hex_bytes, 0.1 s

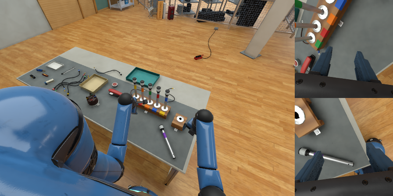R 269 740 359, 0 100 10, 68 7 -73, 94. L -80 703 523, 13 90 42, -5 43 -90, 50. Base. Camera 899, 0 75 66, 100 0 0

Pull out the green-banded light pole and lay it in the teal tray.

80080080080080080000086677E8308767F69DE774800800800
